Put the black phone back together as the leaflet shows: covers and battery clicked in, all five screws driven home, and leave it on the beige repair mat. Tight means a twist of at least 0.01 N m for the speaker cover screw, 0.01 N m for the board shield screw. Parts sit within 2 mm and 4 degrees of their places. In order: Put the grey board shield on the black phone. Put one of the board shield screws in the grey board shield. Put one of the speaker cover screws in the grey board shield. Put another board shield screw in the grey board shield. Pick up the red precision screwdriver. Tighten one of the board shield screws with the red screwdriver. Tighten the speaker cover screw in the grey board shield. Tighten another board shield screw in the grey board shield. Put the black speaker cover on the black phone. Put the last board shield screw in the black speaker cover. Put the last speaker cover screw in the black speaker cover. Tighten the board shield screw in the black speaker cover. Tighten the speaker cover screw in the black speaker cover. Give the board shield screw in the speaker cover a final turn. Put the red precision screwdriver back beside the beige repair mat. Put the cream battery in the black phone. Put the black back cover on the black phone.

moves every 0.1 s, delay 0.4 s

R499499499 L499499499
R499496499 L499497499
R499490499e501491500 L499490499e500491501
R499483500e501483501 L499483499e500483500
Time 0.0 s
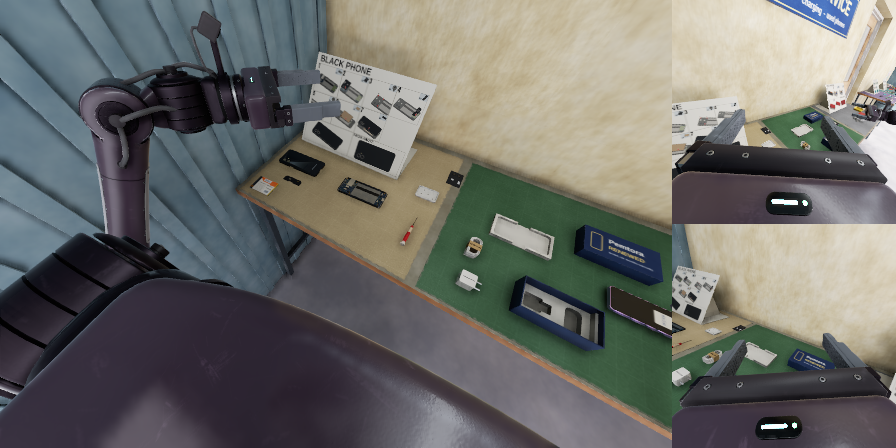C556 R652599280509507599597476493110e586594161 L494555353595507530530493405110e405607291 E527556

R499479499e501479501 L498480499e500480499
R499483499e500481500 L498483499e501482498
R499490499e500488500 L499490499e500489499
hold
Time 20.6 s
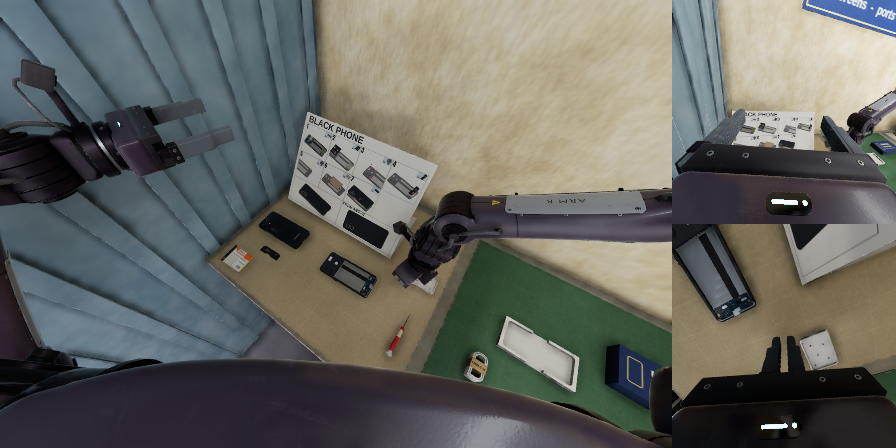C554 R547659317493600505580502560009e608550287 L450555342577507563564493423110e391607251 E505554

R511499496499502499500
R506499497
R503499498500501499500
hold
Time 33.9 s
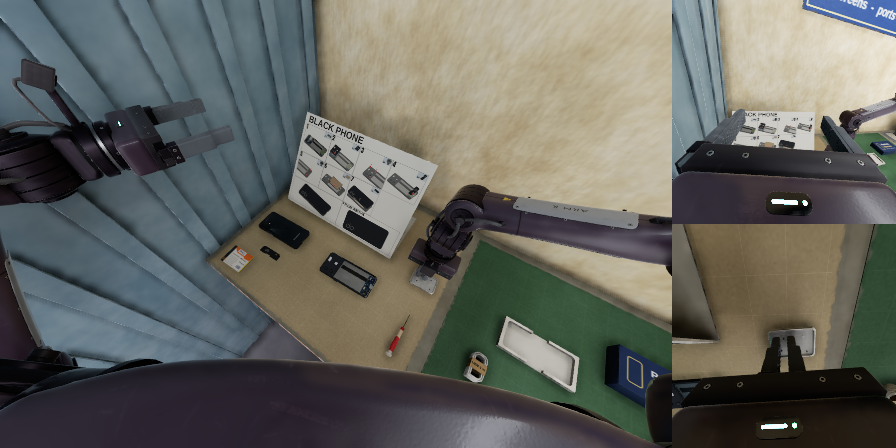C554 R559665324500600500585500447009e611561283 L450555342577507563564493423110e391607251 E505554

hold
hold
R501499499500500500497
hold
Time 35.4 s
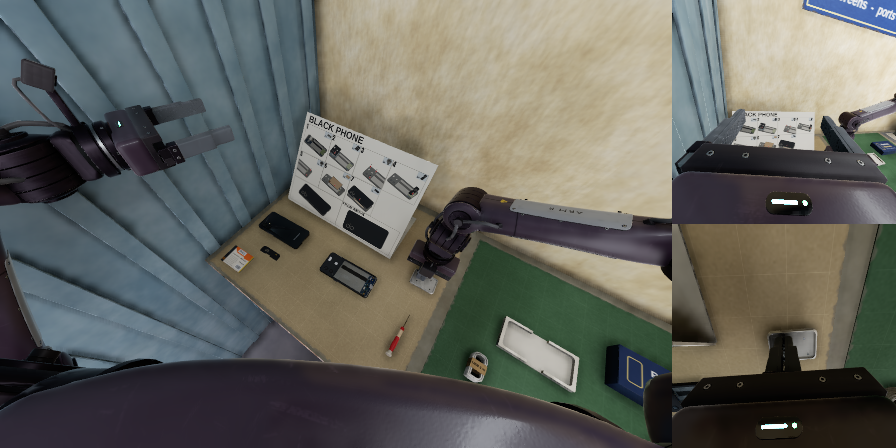C554 R559666324500600500585500447002e610562284 L450555342577507563564493423110e391607251 E505554

R450500510500486500500e462501530
R449500510501486500500
R449500510501486500500
R450501509500486501500
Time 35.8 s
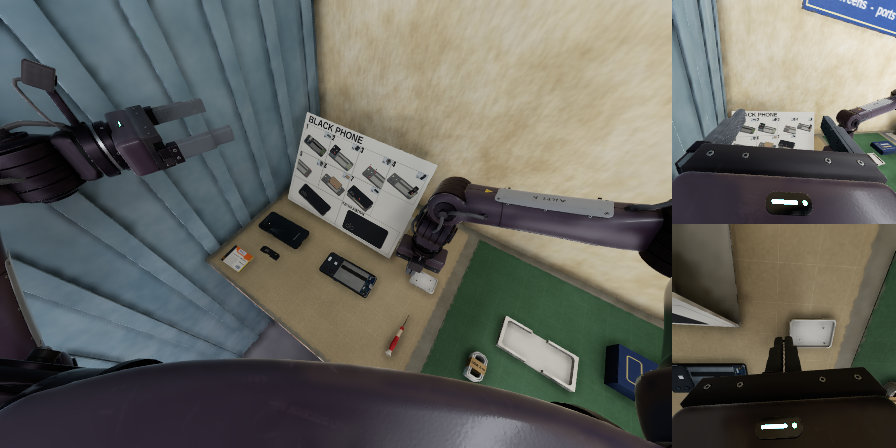C554 R548662326500600500590500457002e606561289 L450555342577507563564493423110e391607251 E505554

R451500510500486501500
R458500509501487500500
R466500506501490500500
R475500504500493501500
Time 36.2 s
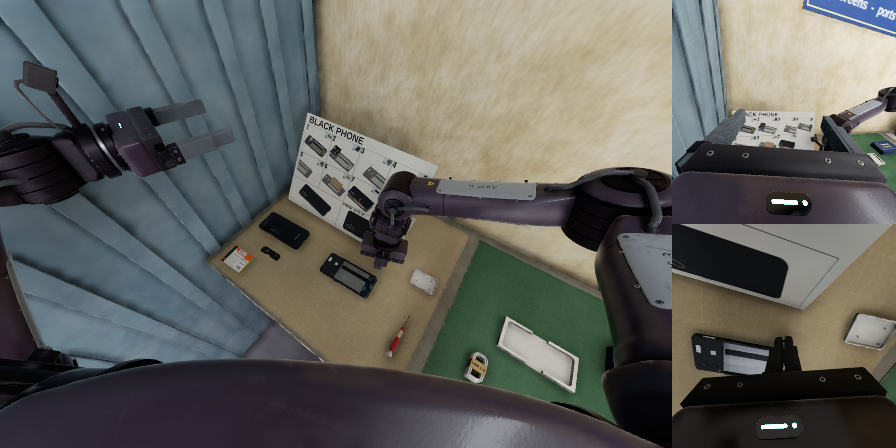C554 R529663330501600500597499475002e588562300 L450556342577507563564493423110e392607250 E505554

R483499503500495501500
R490499501500496500500
R495499500
R498499500
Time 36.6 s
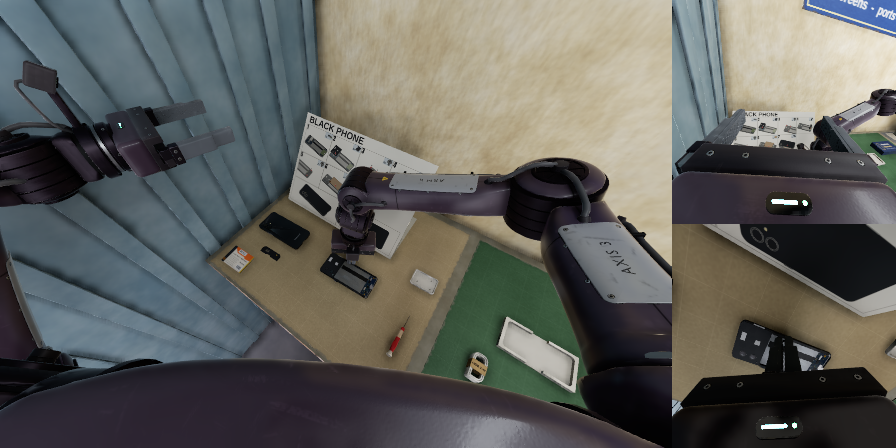C554 R508663334500600500600500495002e571564306 L451556341577507563564493423110e392607250 E505554

hold
hold
hold
hold
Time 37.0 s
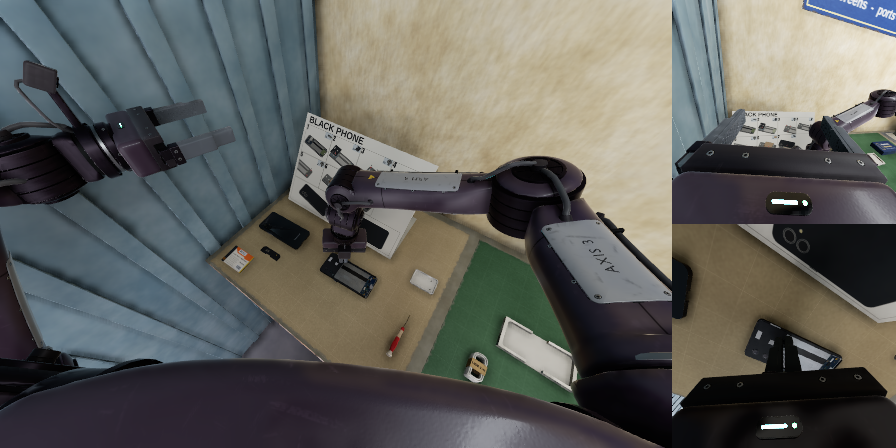C554 R503663335500600500600500500002e565564307 L451555341577507563564493423110e392607250 E505554

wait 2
R501503499
R501506499
R501506498
R501504498
hold
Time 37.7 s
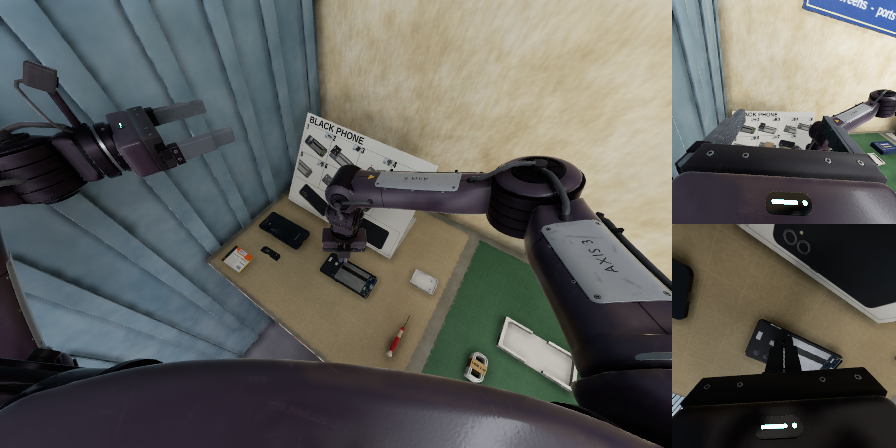C554 R503663335500600500600500499002e565564307 L451555341577507563564493423110e392607250 E505554

hold
hold
R500500499
hold
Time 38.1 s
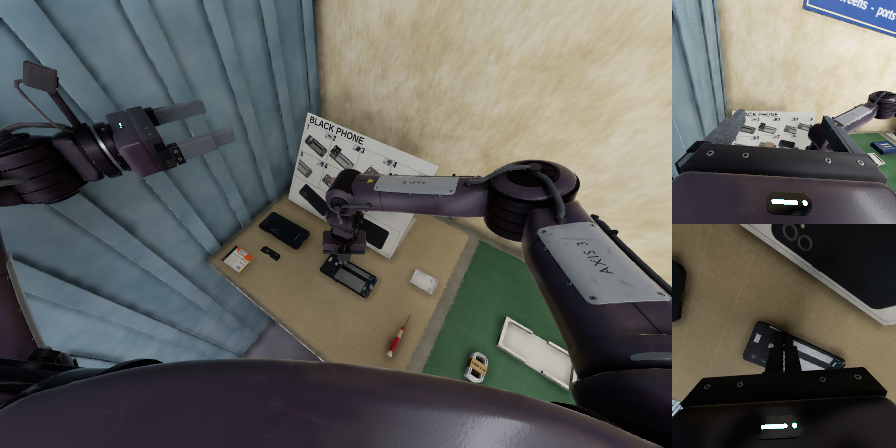C554 R503666335500600500600500499002e564565307 L451555341577507563564493423110e392607250 E505554

R501501499
R501502499501500500515
hold
hold
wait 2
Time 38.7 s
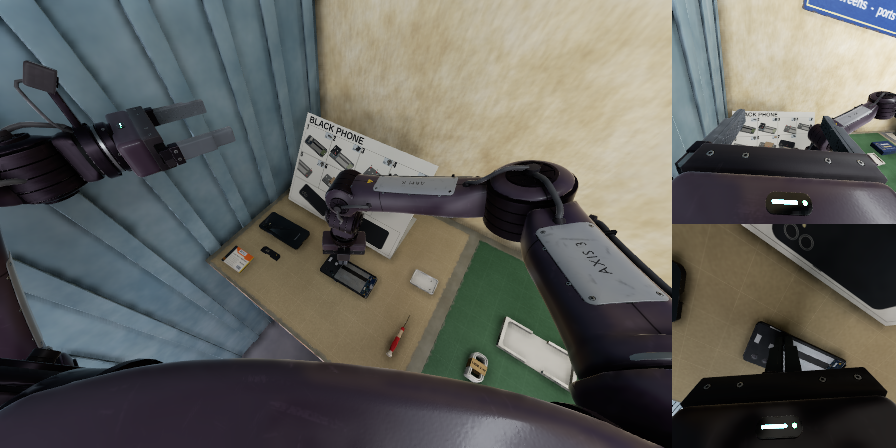C554 R503666335500600500600500499002e564566307 L451555341577507563564493423110e392607250 E505554

hold
hold
hold
hold
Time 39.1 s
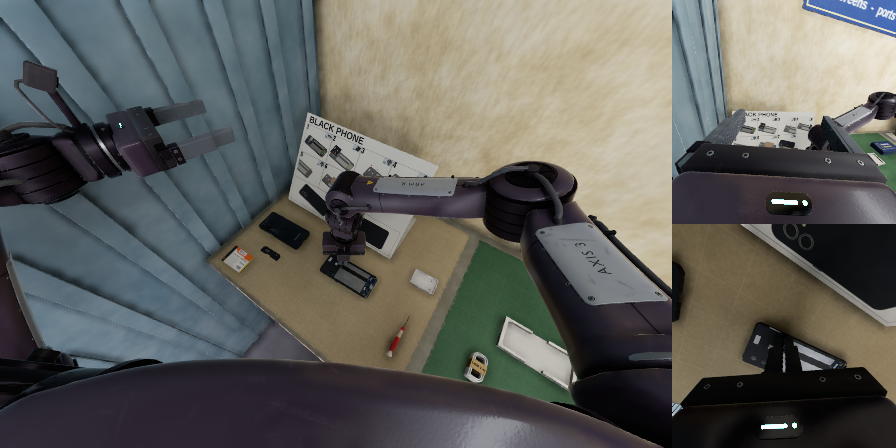C554 R503667335500600500600500499004e564566307 L451555341577507563564493423110e392607250 E505554

hold
R501496499
R500493499
R494495499
R490498499
R493500499
R498501500
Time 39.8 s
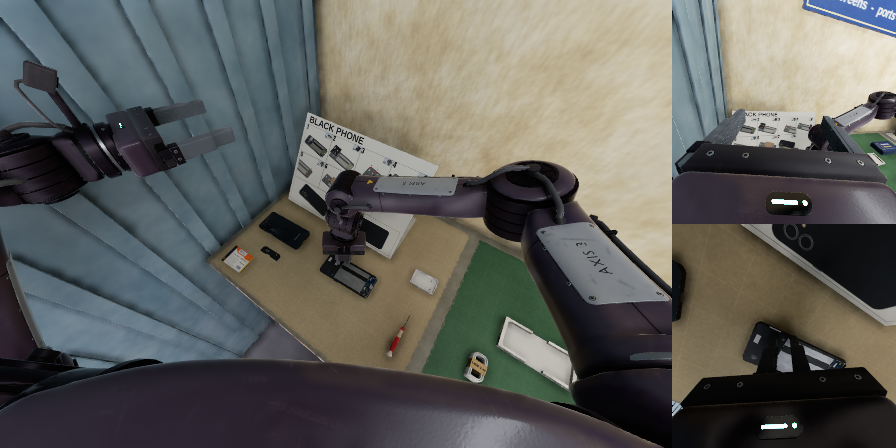C554 R503666335500600500600500499017e564566307 L451555341577507563564493423110e392607250 E505554

R501502499
R502503499
R501503499
R500503499
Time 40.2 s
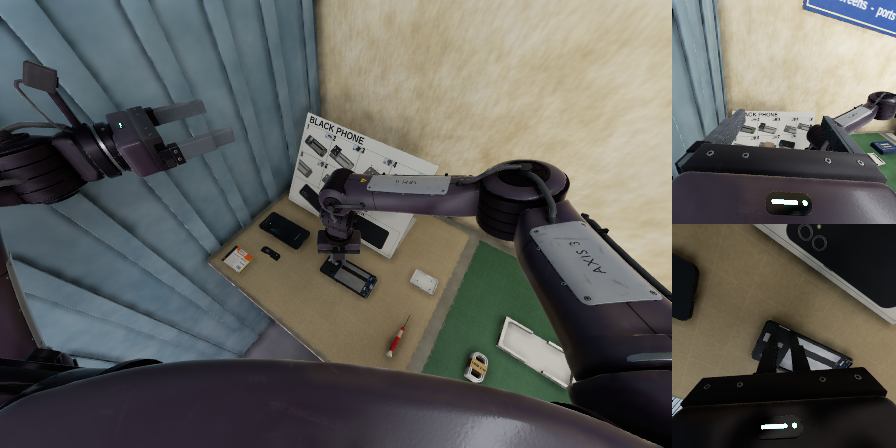C554 R500665335500600500600500499017e561565307 L451555341577507563564493423110e392607250 E505554

hold
hold
hold
hold
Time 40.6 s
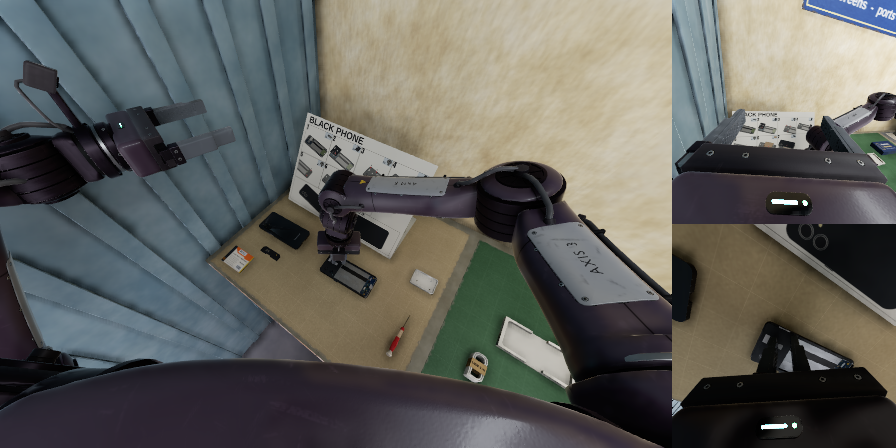C554 R500666336501600501600499499018e561566308 L451555342577507563564493423110e392607250 E505554

hold
R501495498
R503488498499500501497e504491501
R516486495500503501496
R530488491500507501500
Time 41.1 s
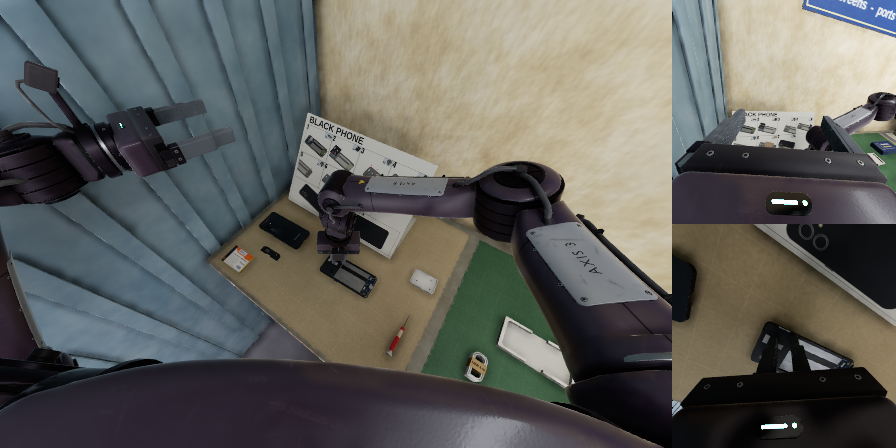C554 R500666336501600501600499499018e560566308 L451556342577507563564493423110e392607251 E505554

R543493488500510500500
R550497487500512500497
R551500486500513500500
R551500485500512500497
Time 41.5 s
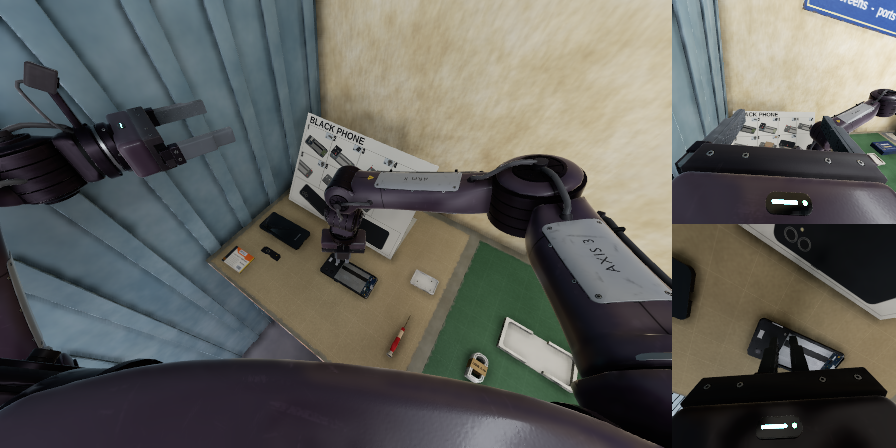C554 R505662334500600500600500496013e565563307 L451556341577507563564493423110e392607250 E505554

R550500486500512500500
R551500486500512500500e538496476
R551500485500512500500e537493473
R550500486500512500500
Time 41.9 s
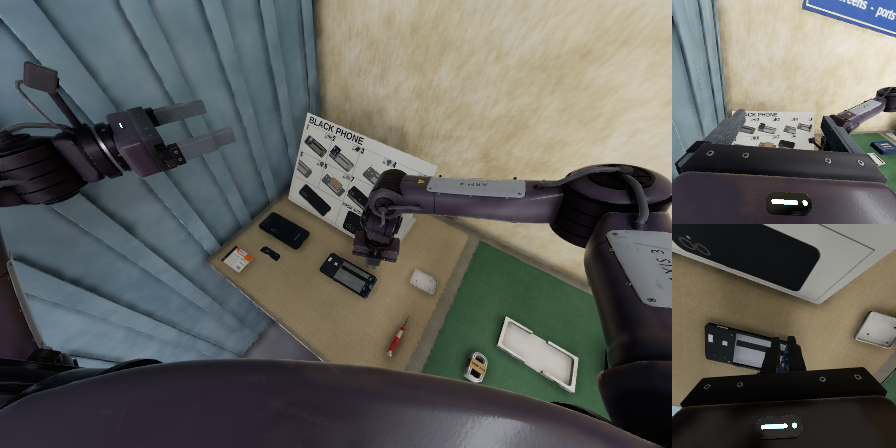C554 R526661329500600500597500478005e585562302 L451556341577507563564493423110e392607250 E505554

R544500488499511500500
R536500490499509500500
R526500492500506500500
R518500494500504499500
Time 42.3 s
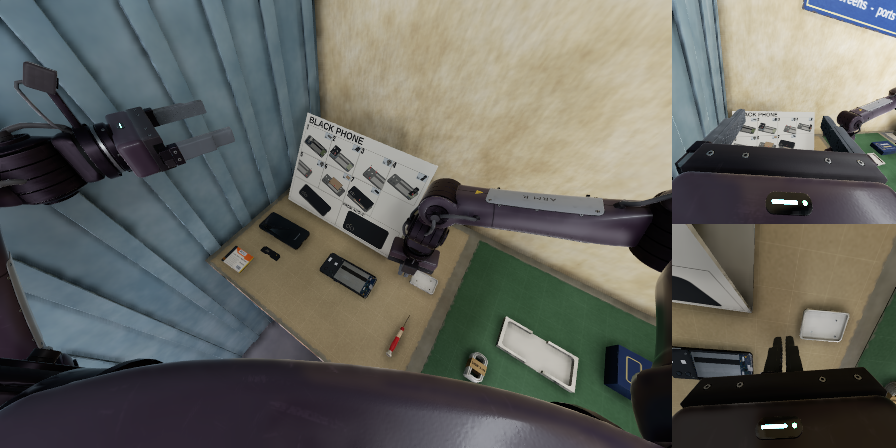C554 R548661323500600501592501460005e604560291 L450556342577507563564493423110e392608250 E505554

R512500496500503499500
R507500498500502500500
hold
R501499499
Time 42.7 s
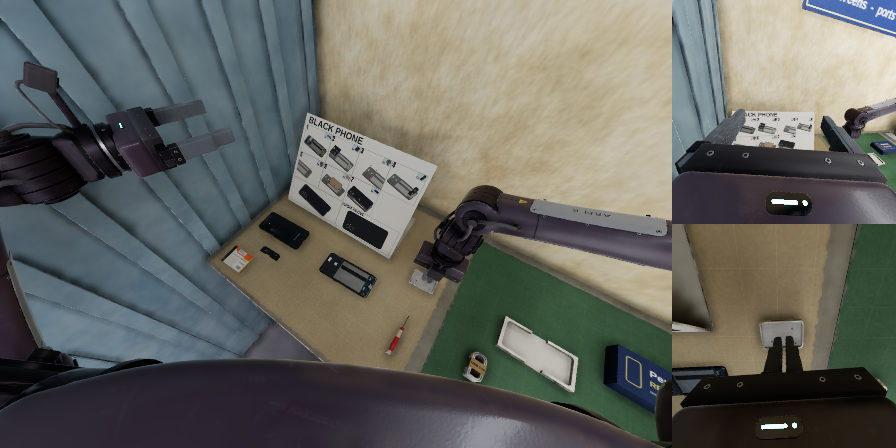C554 R562661320500600500586500449005e614559280 L450556342577507563564493423110e391608250 E505554

hold
hold
hold
hold
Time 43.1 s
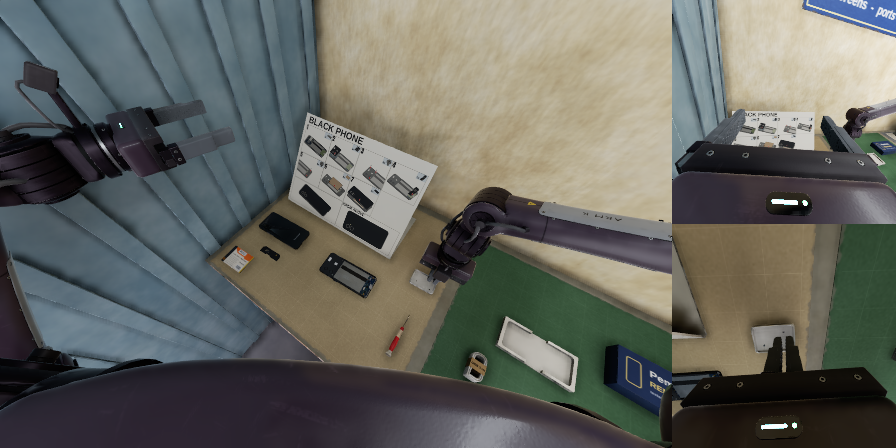C554 R565661319500600500585500447005e616559277 L450556342577507563564493423110e391607250 E505554

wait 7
R501504500
R502509502500501500500
R502510502
R502507500
R501505499
R500504499
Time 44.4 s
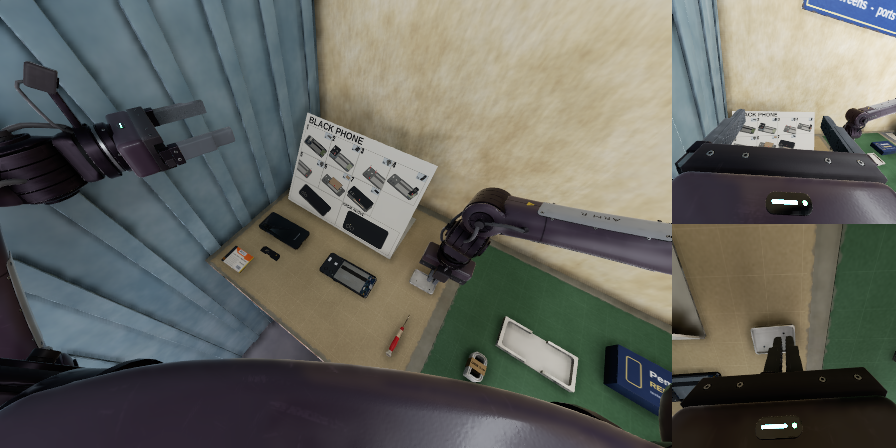C554 R565663320500600500585500447005e616560277 L450556342577507563564493423110e391607250 E505554

R500503499
hold
R500501499
hold
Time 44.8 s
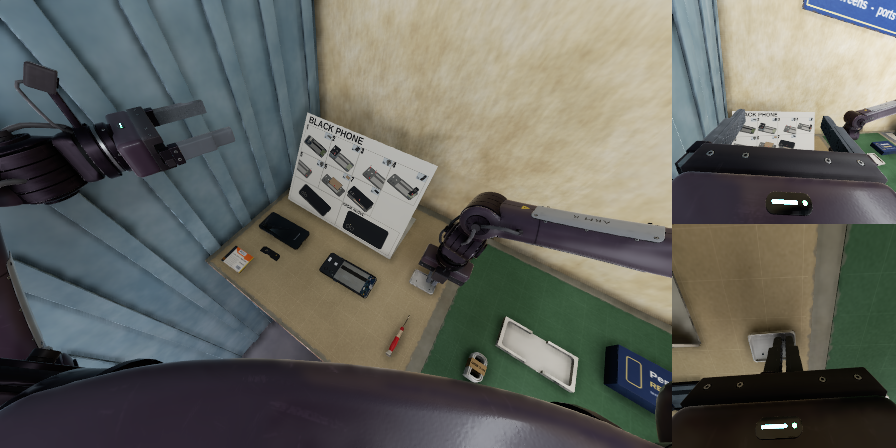C554 R566666320500600500584500446005e615561278 L450556342577507563564493423110e391607250 E505554

hold
hold
R500499499500500500497
hold
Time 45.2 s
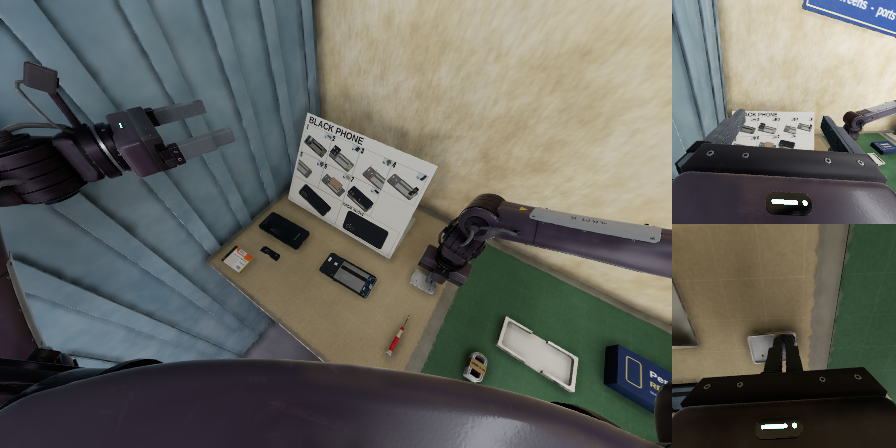C554 R566667320500600500584500446005e615562278 L450556342577507563564493423110e391607250 E505554

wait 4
R500493499501500500508
R497486500501501500500
R484487504500503500500
R470492508499506500500e481500524
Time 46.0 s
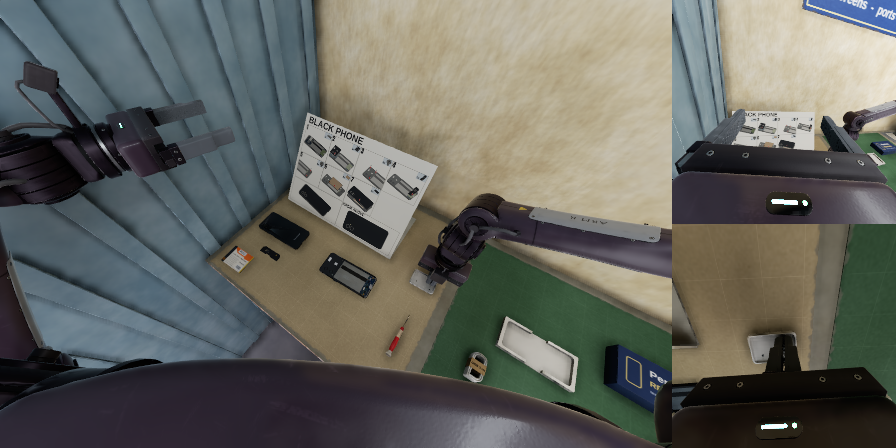C554 R566667320500600500584500446002e615562278 L450556342577507563564493423110e391607250 E505554

R459497512500508500500e472504531
R455499514500509500500e469505531
R453500513500509500500
R453500512500509500500
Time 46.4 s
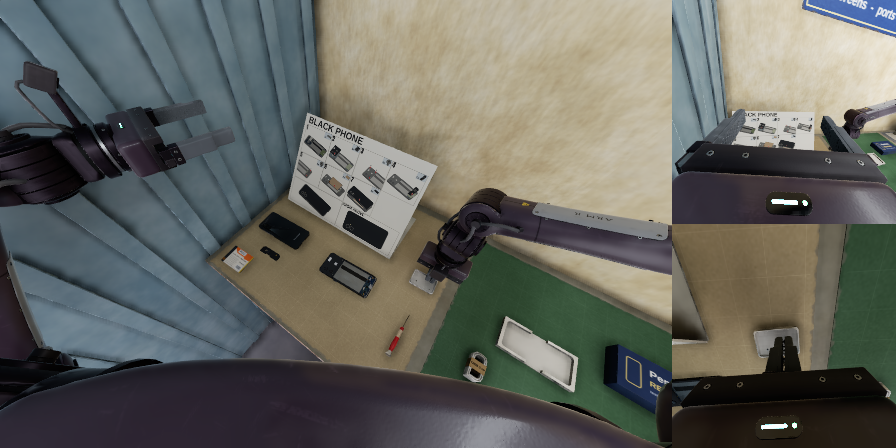C554 R564663321500600501584500445002e614561280 L450556342577507563564493423110e391607250 E505554

R454500512500509500500
R455500513501508500500
R455500513501508500500
R454501513500509500500
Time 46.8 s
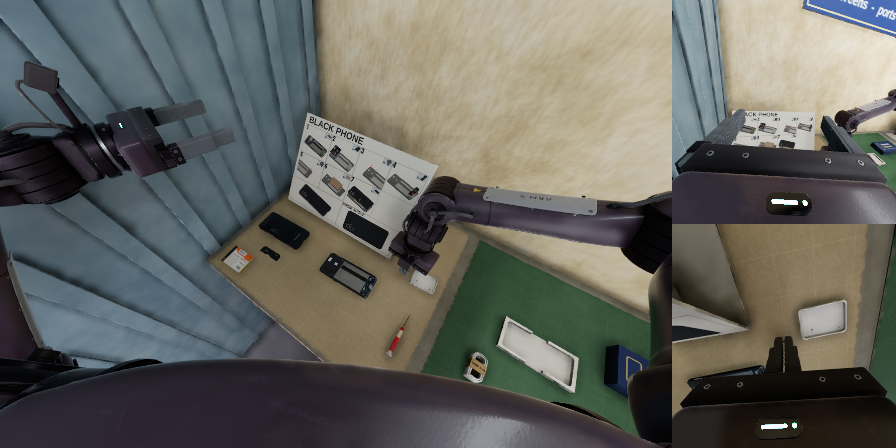C554 R543662327500600500575500434002e601563292 L450556342577507563564493423110e392607250 E505554

R454500513500509500500
R456500512501509500500
R462500510501508501500
R469499508501506501500
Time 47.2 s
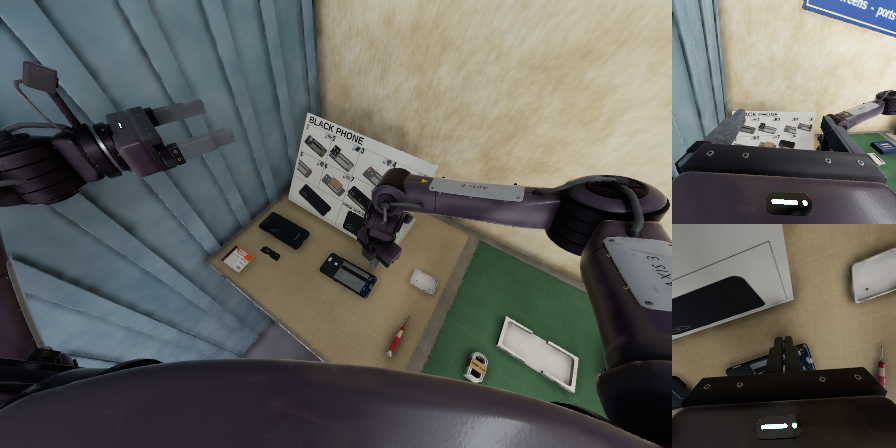C554 R525663332501600500567500426002e583567302 L450556342577507563564493423110e392607250 E505554

R478499506501504500500
R485500504500503500500
R490500502
R495499501
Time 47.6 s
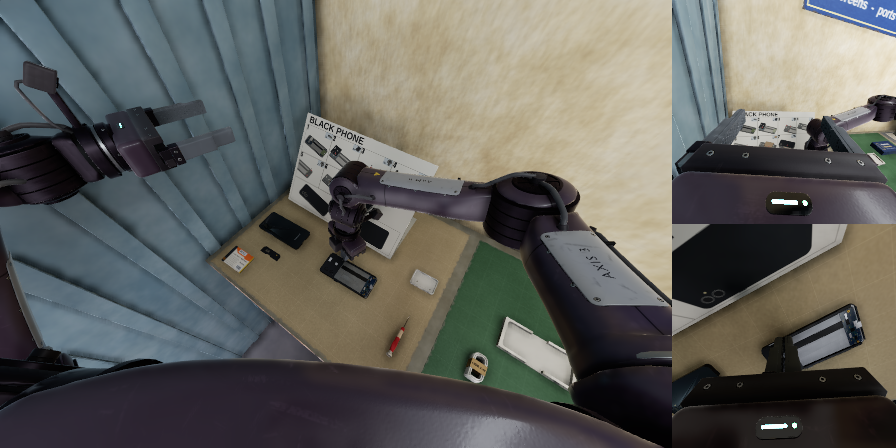C554 R505663338501600500556499417002e565569306 L451556341577507563564493423110e392607250 E505554

R499499500501501500500
hold
hold
hold
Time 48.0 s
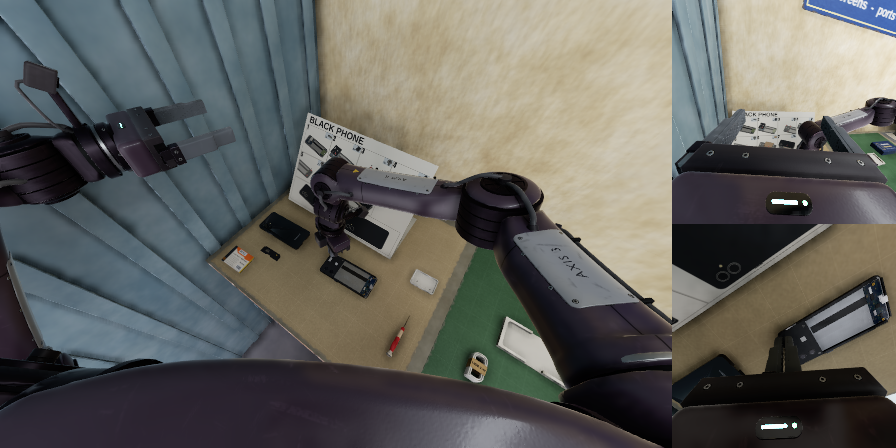C554 R495663341500600500550499414002e555570307 L451556341577507563564493423110e392607250 E505554

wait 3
R501502499
R501505499
R500506499
R500504499
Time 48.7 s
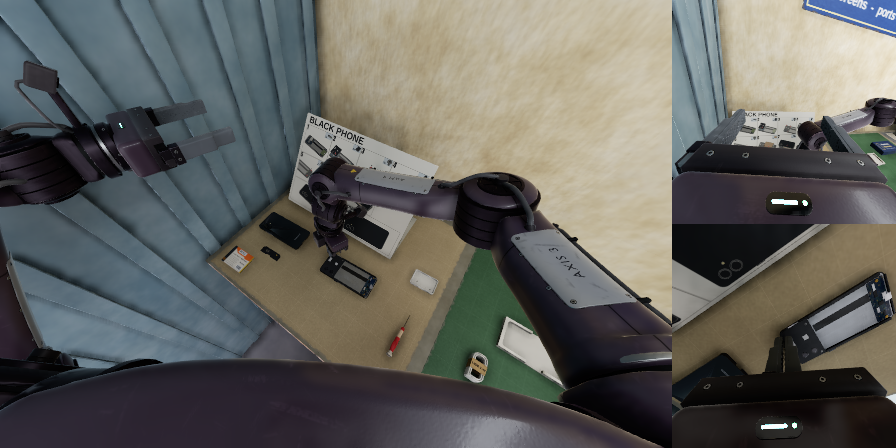C554 R494663341500600500550500413002e555570307 L451556341577507563564493423110e392607250 E505554

hold
hold
hold
R502500499
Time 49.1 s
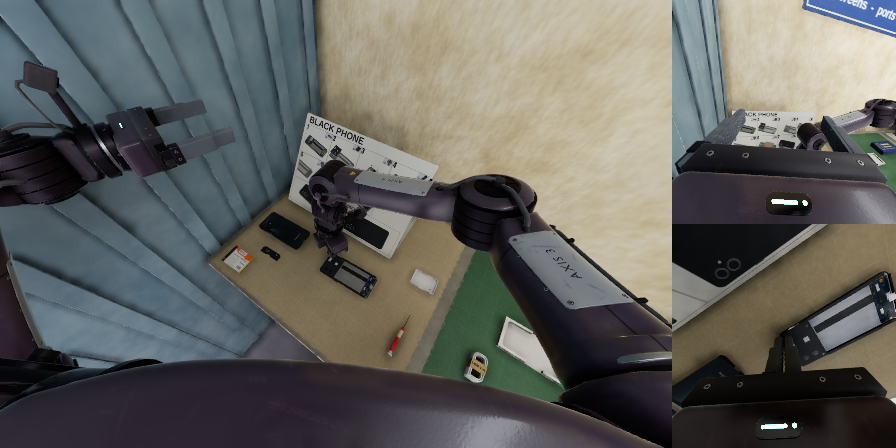C554 R494665341501600500550500413002e554571306 L451556341577507563564493423110e392607250 E505554

R502501498
R501502498
R501501499500500500515
R501500499
hold
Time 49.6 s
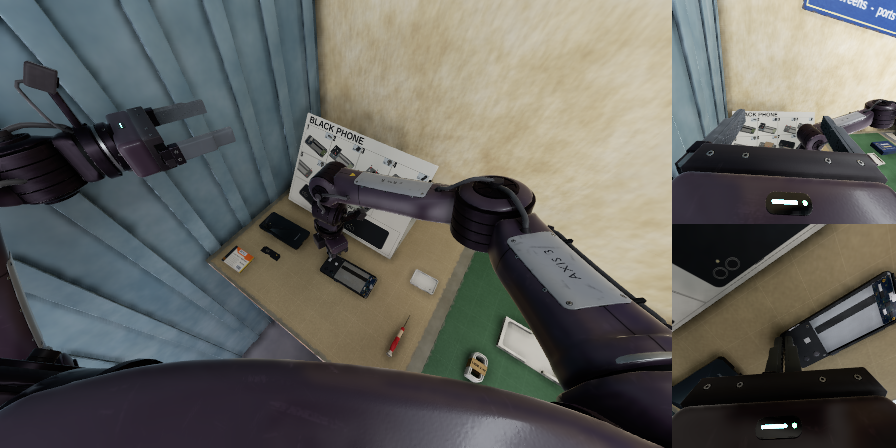C554 R494666341501600500550500413002e554572306 L451556341577507563564493423110e392607250 E505554

hold
hold
hold
hold
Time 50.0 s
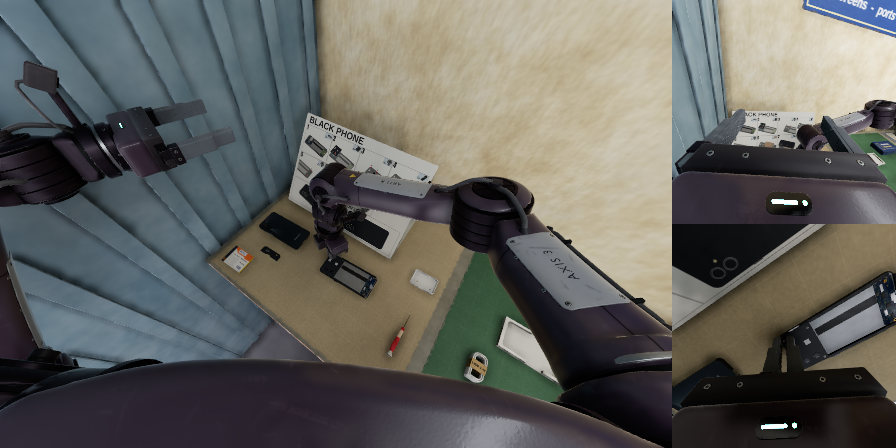C554 R494667341501600500550500413014e554572306 L451556341577507563564493423110e392607250 E505554

hold
R501496499e498495501
R501493498
R504494493
R506498489
R505501492
R503502496
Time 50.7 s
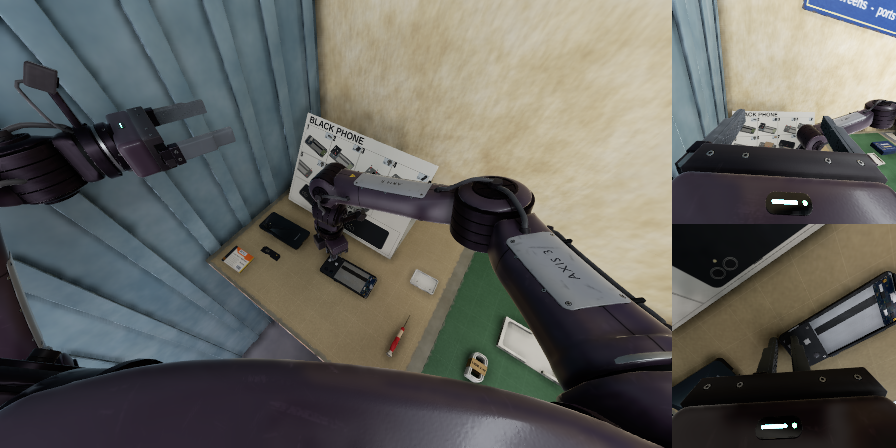C554 R494666341500600500550500413017e554571306 L451556341577507563564493423110e392607250 E505554

R501503498
R500503499
R501503499
R501503499
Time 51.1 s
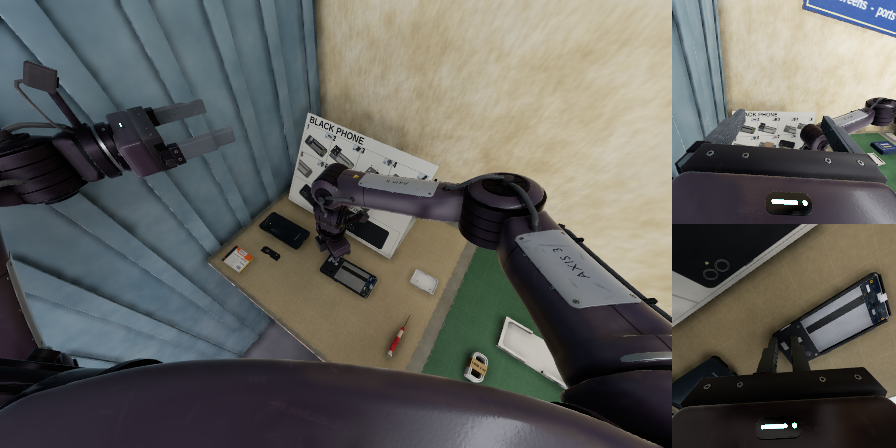C554 R496665338501600500550500413017e557570307 L451555341577507563564493423110e392607250 E505554

hold
hold
hold
hold
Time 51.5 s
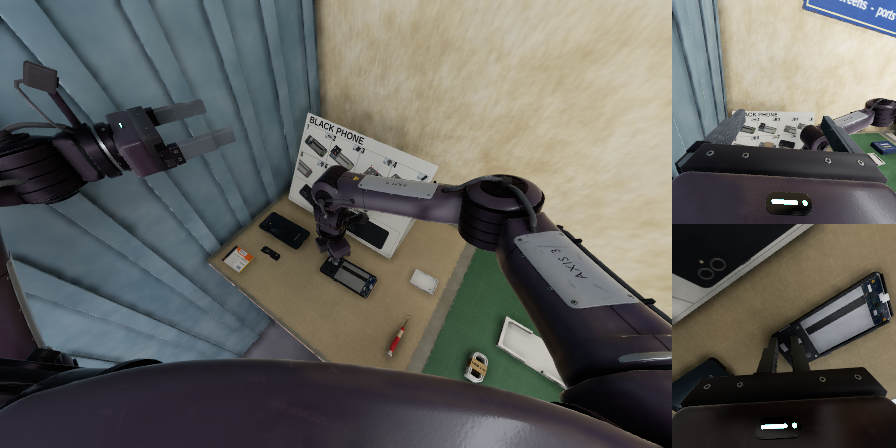C554 R496666338501600500550500413017e557571307 L451555342577507563564493423110e392607250 E505554

hold
R502496499 L511509499497500503460
R504488499500499500509 L523519499494500505460
R515482498502496500500 L533528498491499507460
R528481496505492500500e530481501 L539535497489499510460
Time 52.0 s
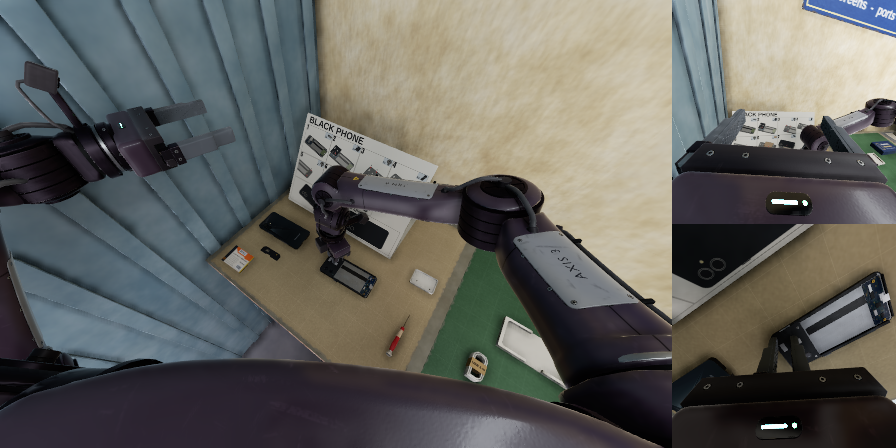C554 R496666339501600501550500413017e557571307 L451556342577507563564493423110e392607251 E505554

R540484495507489499500e537475499 L543538496488499511460
R548488494507488498500e542478494 L542538496487499511460
R550489494508487497500e544483489 L540539495487499510462
R550489495508486496500e544486485 L538539494488499511500
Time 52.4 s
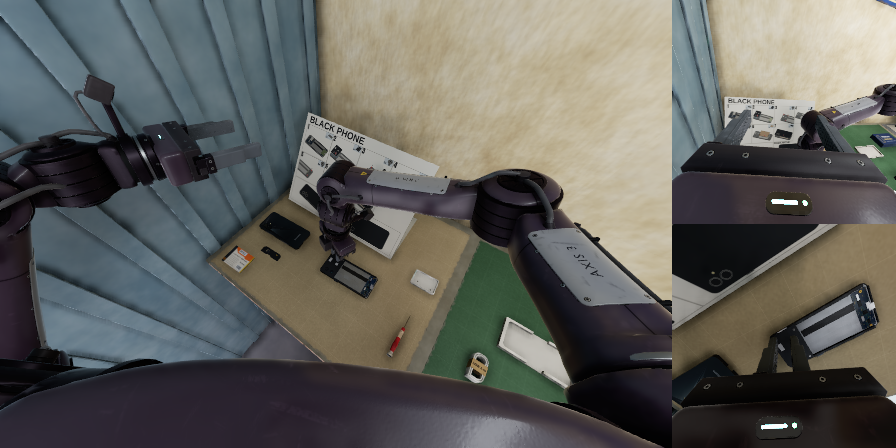C554 R499662338501600502552501415017e562569307 L460564342576518563565491424093e391605251 E505554

R549489495508486496500e544488481 L537539492488498511500
R550489495508487496500e543487477 L536538491488498511500e516488547
R550489494508487495500e542492472 L536537488488498511500e517481547
R549489494508487495500 L534537486488498511500e523481546
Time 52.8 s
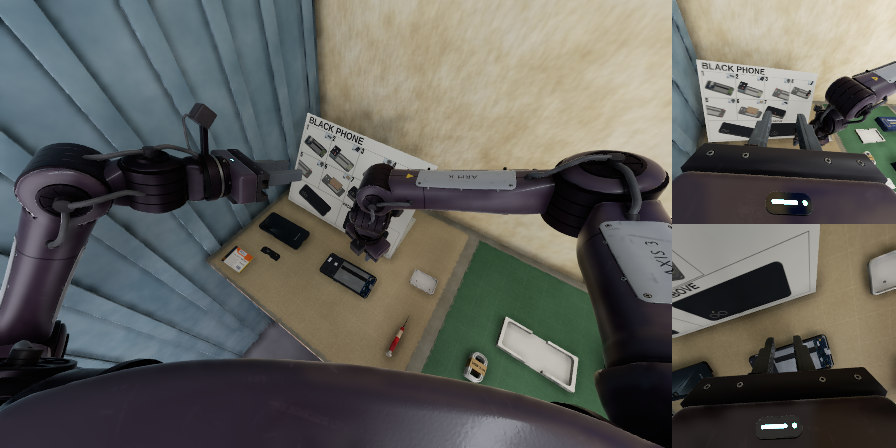C554 R518656337502599514567509426026e580559304 L477581341570541558567487427035e386598262 E505554

R550489494507487494500 L533538484488498511500e529483545
R550489495507487494500 L531538483488498511500e534482543
R549489495508487494500 L529538481488498511500e537480539
R549489495508488493500 L528538479488498511500e540478535
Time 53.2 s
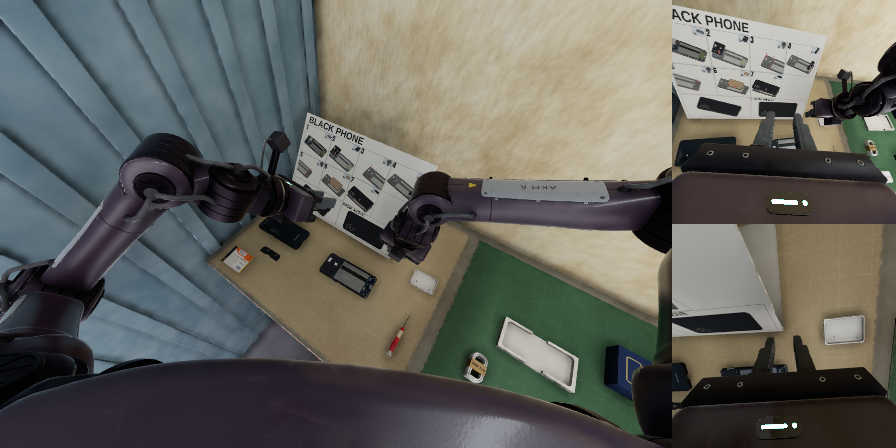C554 R542651334505596528583512446026e600554293 L495601337559564549573485433026e392592281 E505554

R549488494508488492500 L527537476488497511500e544477532
R547488494507488492500 L525537475488497512500e547475529
R538490495506490493500 L523536473489497512500e549477523
R526493497504493495500 L522536472489497511500e551477517
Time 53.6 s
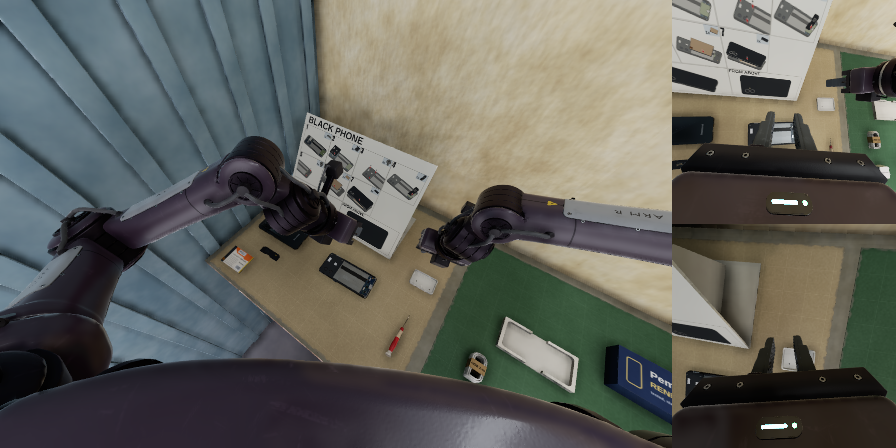C554 R564646333506591540593509465026e618551274 L509618330545581537577485438026e405584300 E505554

R515496498502496497500 L521536472489497511500e553478512
R507498499501498498500 L519536472489497512500e557481506
R502498499501499499500 L519535470489497512500e558485500
L519533469490497511500e558488494
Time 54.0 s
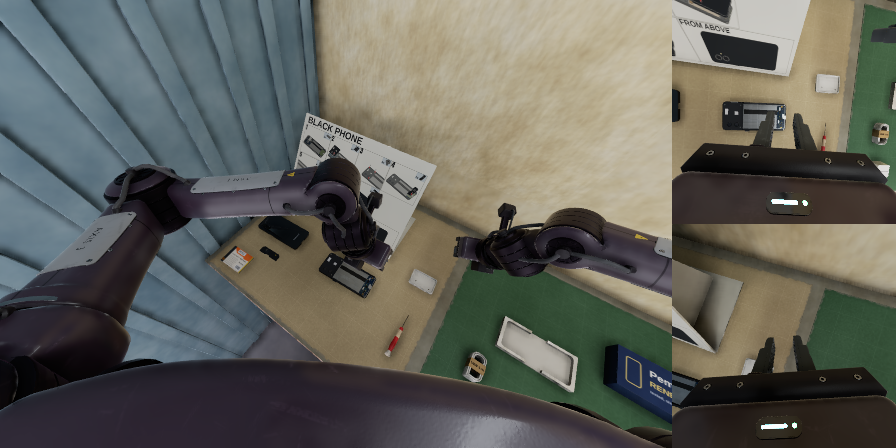C554 R583642331508586550598502480026e628552250 L520635319528593523582489444026e426574313 E505554

R499499499 L515526474492497509500e548493491
L511518482495498506500e534497491
L506511489497499503500e519498494
L501505494498500502500
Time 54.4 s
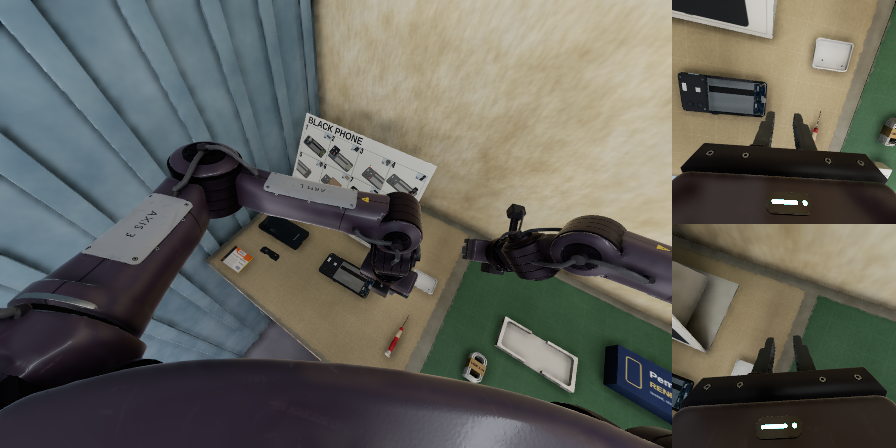C554 R586641331509585552599500484026e629553243 L530651307509599508587496450026e451565316 E505554

L499502497499500501500
hold
hold
L500499499
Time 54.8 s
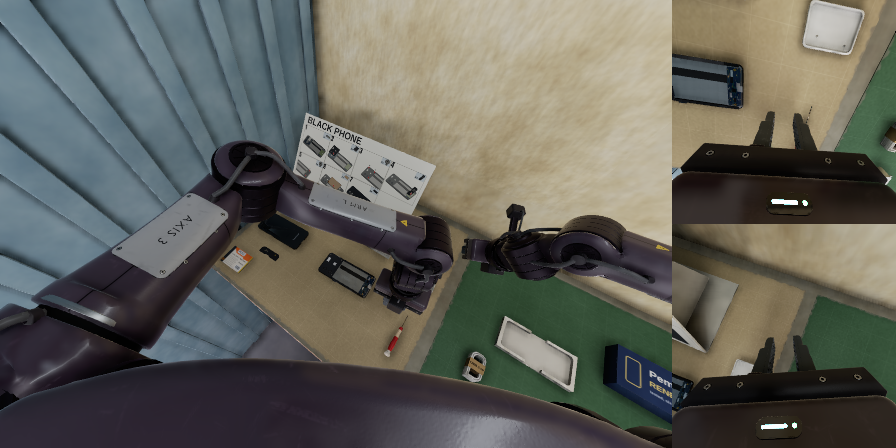C554 R586641331509585552599500484026e628553244 L534659300500600501588500453026e466563313 E505554

hold
hold
R498499499 L498499499
R497499499
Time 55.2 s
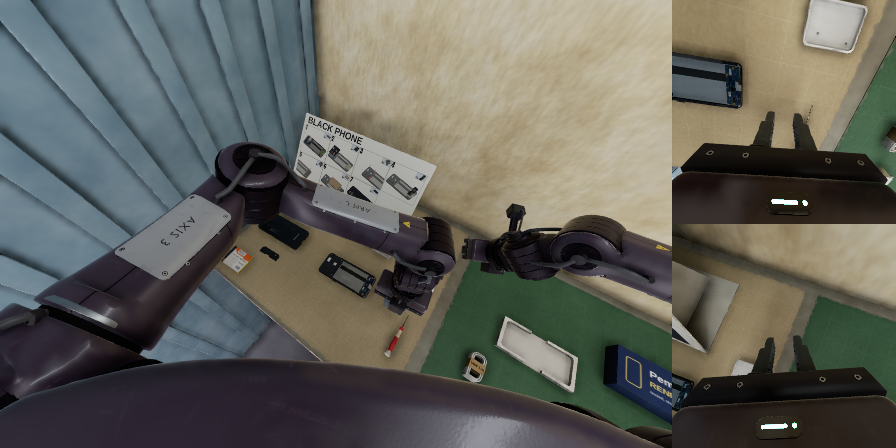C554 R586641331509585552599500484026e629553244 L534659300500600500588500453026e467563312 E505554

L498499499
hold
hold
L499499499
hold
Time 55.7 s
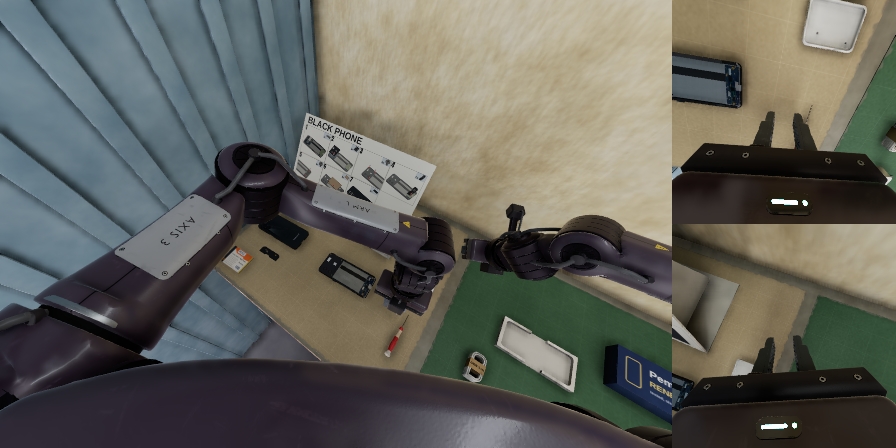C554 R586641331509585552599500484026e629553244 L534659300500600500588500453026e467563313 E505554

hold
B500500495
B500500481
B500500464
B500500456
B500500462
B500500478
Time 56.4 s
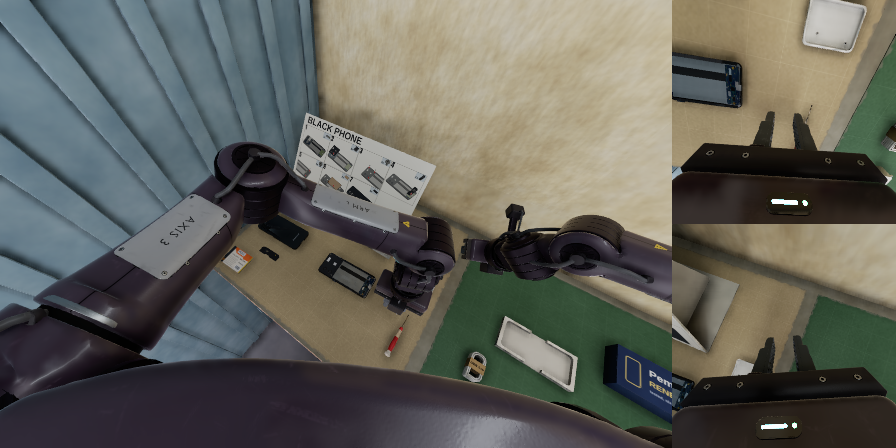C554 R585641331509585552599500484026e629553243 L534659300500600500588500453026e468563313 E505554

hold
hold
hold
hold
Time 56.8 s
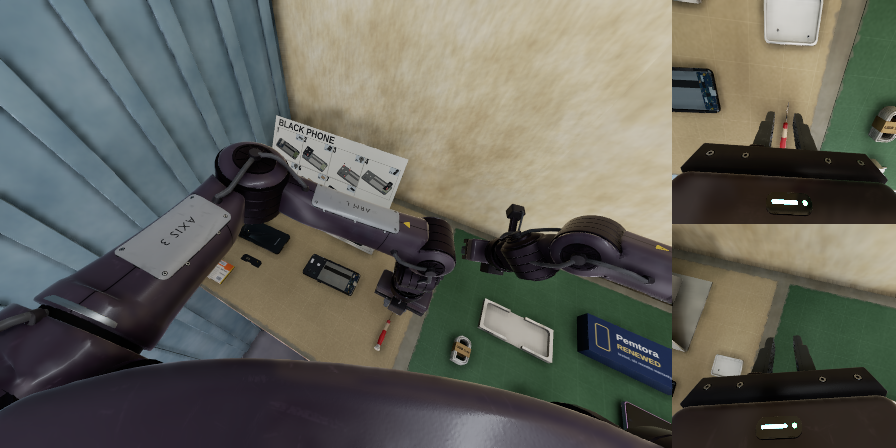C554 R586641331509585552599500483026e628553244 L534659300500600500588500452026e467563313 E505554

hold
hold
hold
hold
